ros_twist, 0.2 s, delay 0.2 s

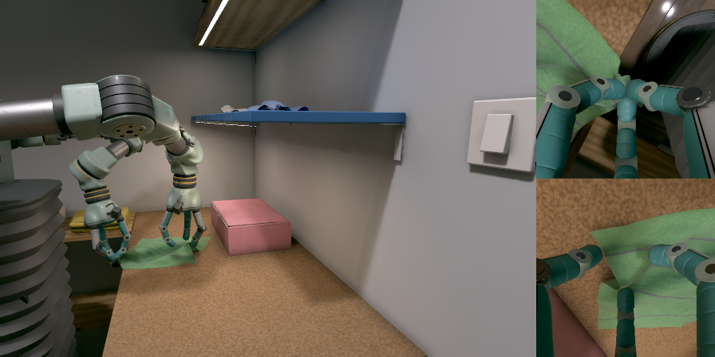R 512 23 65, -4 5 -100, -71 70 6, 48, tips 0 -32 147, 27 16 147, -28 16 147. L 333 46 30, 19 -16 -97, -50 -86 4, 1, tips 0 9 143, 7 -3 143, -8 -3 143. Base. Camera 461 -870 385, 30 94 -17, 95 -31 1

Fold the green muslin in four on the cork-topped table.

right_twist: {linear: {x: -0.013, y: 0.015, z: -0.065}, angular: {x: 0.15, y: 0.16, z: 0.10}}
right_gripper: {position: 0.048}
right_thumb: {thumb_x: 0.000, thumb_y: 0.000, thumb_z: 0.000}
right_index: {index_x: 0.000, index_y: 0.000, index_z: 0.000}
right_middle: {middle_x: 0.000, middle_y: 0.000, middle_z: 0.000}
left_twist: {linear: {x: 0.000, y: -0.002, z: 0.000}, angular: {x: 0.00, y: 0.00, z: 0.00}}
left_gripper: {position: 0.009}
left_thumb: {thumb_x: 0.000, thumb_y: 0.000, thumb_z: 0.000}
left_index: {index_x: 0.000, index_y: 0.000, index_z: 0.000}
left_middle: {middle_x: 0.000, middle_y: 0.000, middle_z: 0.000}
cmd_vel: {linear: {x: 0.000, y: 0.000}, angular: {z: 0.00}}
